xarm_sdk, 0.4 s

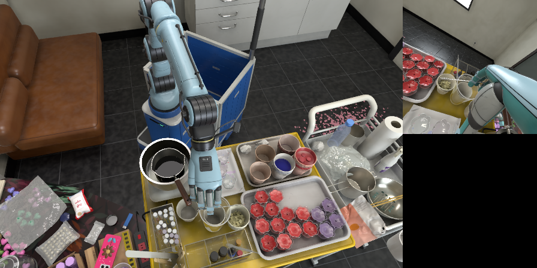R 699 560 1033, -4 5 -100, 81 58 0, 114, tips 20 -36 136, 24 103 149, 4 122 151, -16 101 144, -33 89 130. Camera 979 690 1784, -48 -29 -83, -53 85 0
arm.set_servo_cartesian([698.8, 559.7, 1033.3, -179.9, -3.4, 125.5])
arm.set_gripper_position(850)
arm.move_thumb(20.1, -36.4, 136.1)
arm.move_index(23.8, 103.2, 149.1)
arm.move_middle(4.4, 122.1, 151.3)
arm.move_ring(-15.9, 100.7, 144.4)
arm.move_little(-32.9, 88.8, 129.8)

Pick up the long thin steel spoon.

arm.set_servo_cartesian([700.1, 561.2, 1029.2, -179.1, -7.9, 123.4])
arm.move_thumb(20.3, -37.7, 135.7)
arm.move_index(25.9, 107.0, 149.1)
arm.move_middle(4.4, 118.6, 151.9)
arm.move_ring(-14.3, 98.8, 145.1)
arm.move_little(-32.9, 88.7, 129.8)
